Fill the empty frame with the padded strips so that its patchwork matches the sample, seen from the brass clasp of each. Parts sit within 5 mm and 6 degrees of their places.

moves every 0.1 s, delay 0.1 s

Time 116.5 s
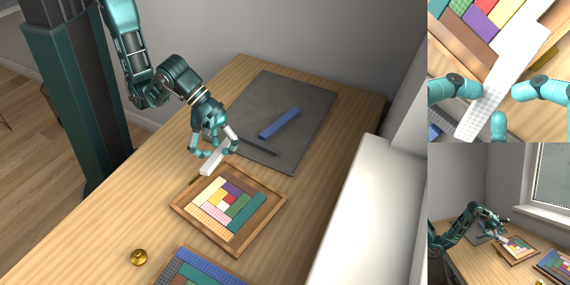C544 R501656399518597482417525549034t500473637i521512635m479512635e448648461

R475515465506513501500
R484515477504509500500
R492513490502504500500
R497508497
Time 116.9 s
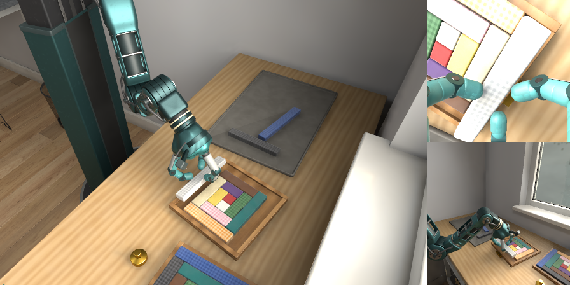C544 R491662387515598487426519564034t500473637i521512635m479512635e446647454

hold
hold
R501500500
hold
R500502501501501501500
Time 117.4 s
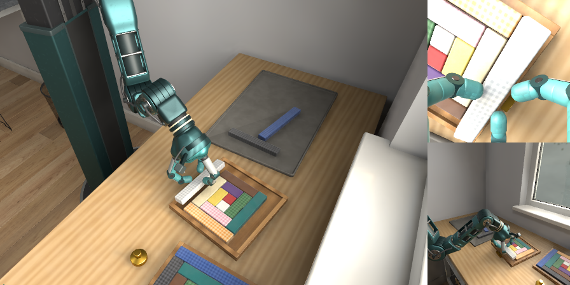C544 R491663386514598487426519564034t500473637i521512635m479512635e446647455

R500504502501501502500
R501506502501501502500
R500508501
R500507500
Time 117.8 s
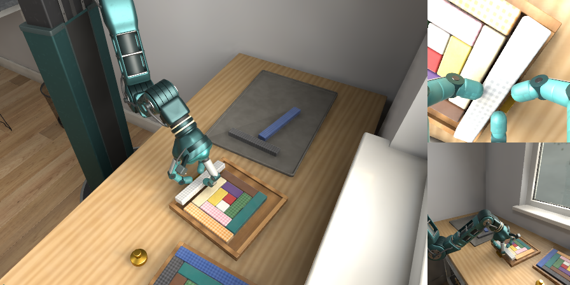C544 R491665387512599488426517566034t500473637i521512635m479512635e446647455

R501504499
R501504499
R500506499
R500506499
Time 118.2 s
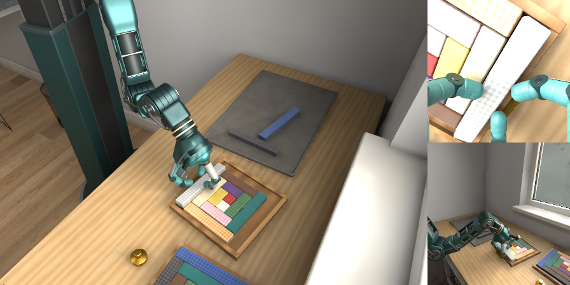C544 R491668387512599489426517566034t500473637i521512635m479512635e446647456

R500503499i498499499m502498499
R499501499t500502499i499499500m501499500
Rt500499500i501500500m499500500
Ri501501500m499501500
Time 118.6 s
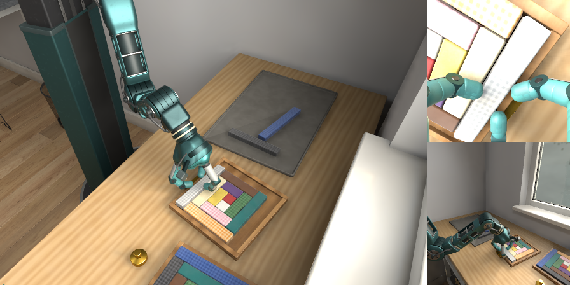C544 R491669386512599488426517566034t500472637i521512635m479512636e445647456

R500501500t500498500i502501500m498501500
Rt500497500i503502500m497502500
Rt500495500i504502500m496502500
Rt500494501
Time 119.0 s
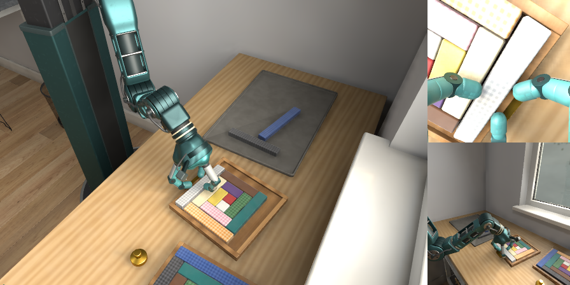C544 R491669386512599488426517566039t500470636i523513635m477513636e445647456

Rt500495501
hold
Rt500498501
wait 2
R500493500
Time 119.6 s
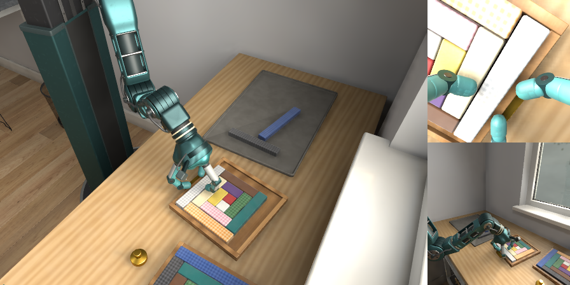C544 R491669386512599488426517566046t500465637i525515635m474515636e445647456

R502486501500499500500
R509482509497496499500t500502499i501501500m499501500
R518482519493493499500t500503500i502501501m498501501
R528485530492488498500t500503499
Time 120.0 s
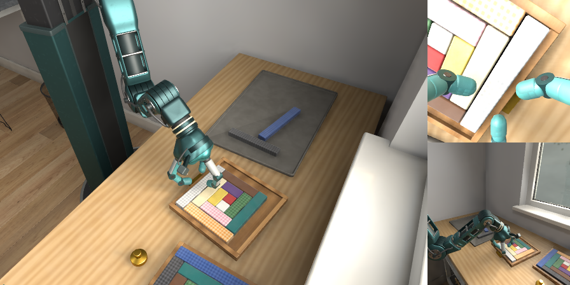C544 R492664388513598487425518564047t500465637i526515635m474515636e446647455

R535489536493485498500
R538493538495484499500
R539495538498483500500
R539498538500483501500
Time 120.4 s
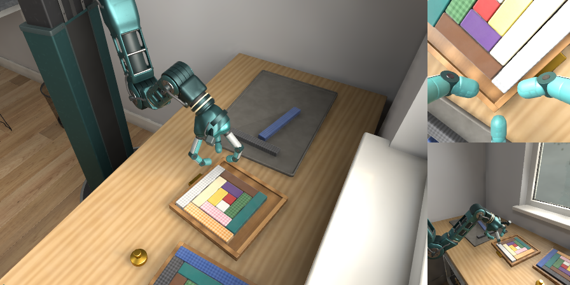C544 R506659402518596480414526545047t500468636i527516636m473516636e448649462

R539500538502483502500
R539502538504484506500
R537505535507484510500
R532508529509487513500
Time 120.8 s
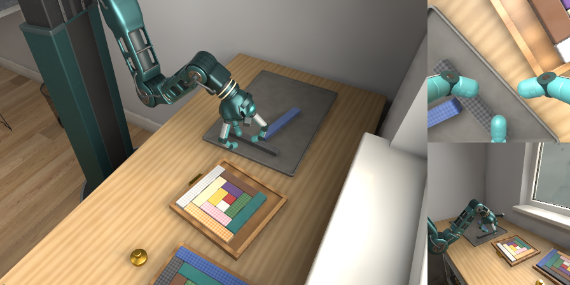C544 R523659418518597486405520523047t500468636i527516636m473516636e456647463

R524509522509490513500
R514510513506494509500
R506510506503497504500
R501507502
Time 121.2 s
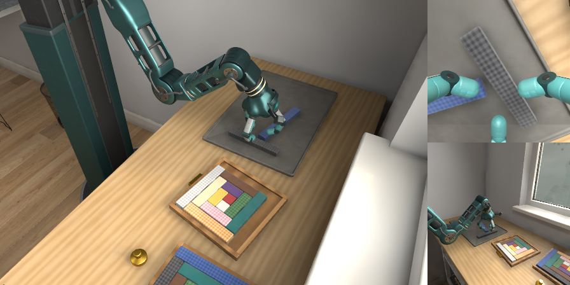C544 R534663428501600499400501509047t500468636i527516636m473516636e468641460

R500502500500500500500
hold
hold
R499507499501500500500
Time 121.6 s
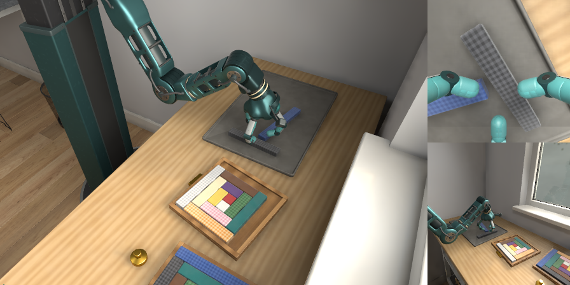C544 R534665429500600500400500508047t500468636i527516636m473516636e468641460

R498513499
R499513500
R500510500
R500507500
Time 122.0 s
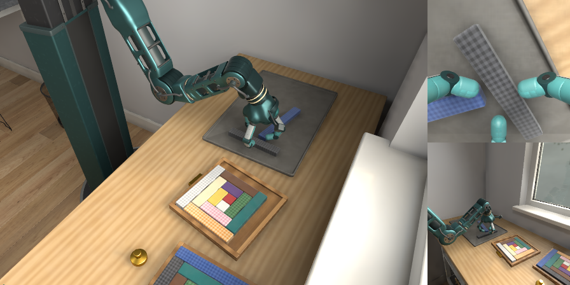C544 R534669429500600501400500508047t500468636i527516636m473516636e467642460

hold
R500501500
Rt500502500i498499500m502499500
Rt500505500i496498500m504498500
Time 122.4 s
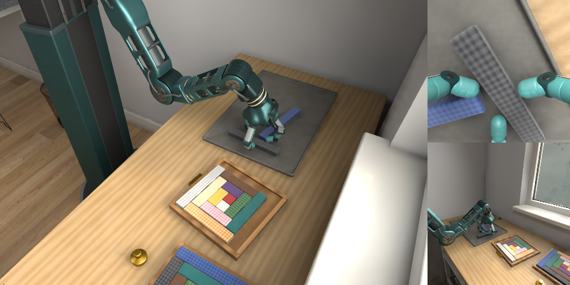C544 R534671428500600500400500508047t500468636i527516636m473516636e466643461

hold
Rt500505500i496498500m504498500
Rt500504500i496498500m504498500
Rt500499500i499499500m501499500
Rt500501499i497498498m503498498
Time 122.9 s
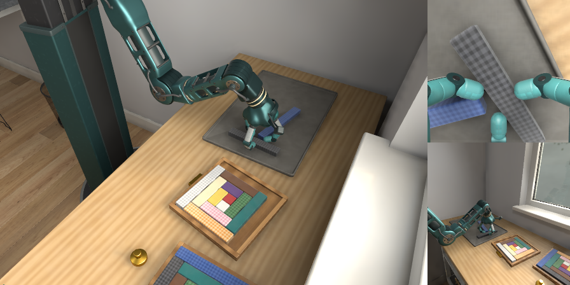C544 R534671429500600500400500508037t500473637i524514637m477513637e466643461

Rt500502498i496498497m504498497
Rt500504498i495497497m505497497
Rt500503499
hold
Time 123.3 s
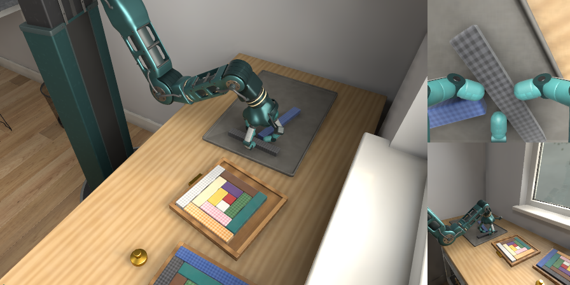C544 R534671429500600500400500508036t500474636i523514636m478512636e466643461

hold
R500495500
R500488499500500499500
R499479494498501497500
R496474487495501495500
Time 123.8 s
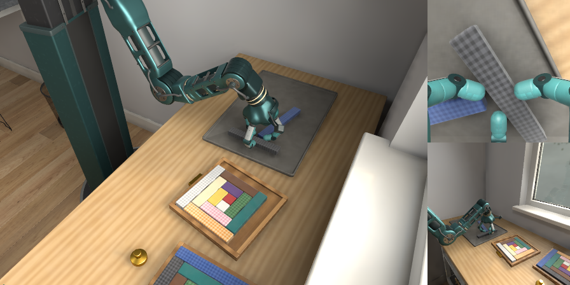C544 R534668428501600500400501508035t500475636i524514636m479512635e467642460

R492476470492503493500
R489481453490504494500
R488490442492505499500
R488498441495506505500
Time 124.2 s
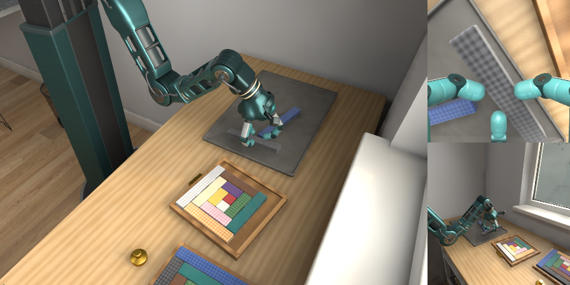C544 R531658416509599489401510511035t500475636i524514636m479512635e466642457

R491506450497506511500
R494511463499505515500
R497513479500503513500
R498513491500501507500
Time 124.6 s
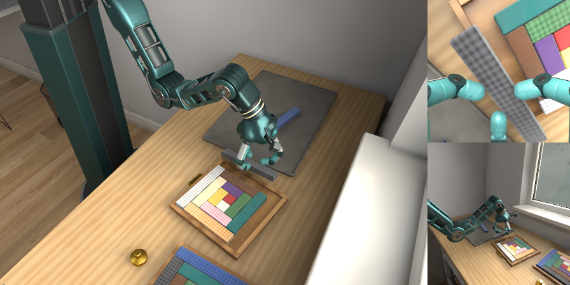C544 R526660394494599485402497519035t500475636i524514636m479512635e470635446

R499508498
hold
hold
hold
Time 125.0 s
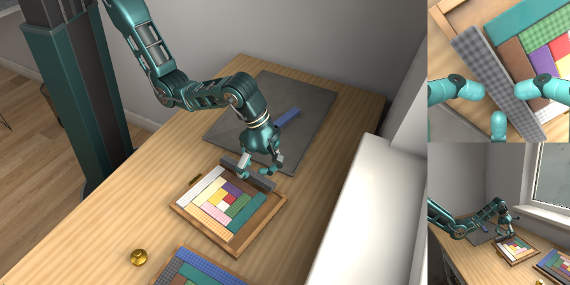C544 R525664392488598486402491520035t500475636i524514636m479512635e472633445

hold
hold
R500501500502502500500
R500503501503503500500
R500506500
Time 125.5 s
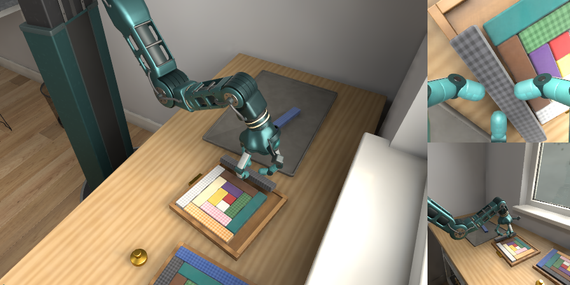C544 R525664392488598487403491522035t500475636i524514636m479512635e472633445

R500508500
R498506499
R497504498
R498505498
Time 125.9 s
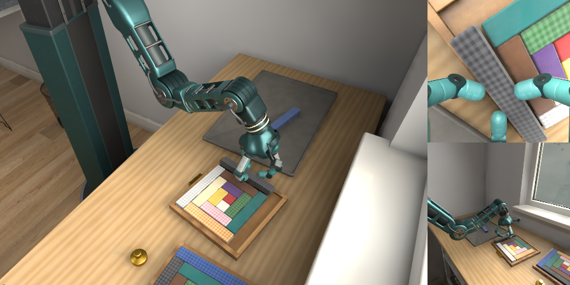C544 R525667392488599488403490522035t500475636i524514636m479512635e471634445

R499506500
R499505501
R499503501
Rt500500499i497498499m500500499
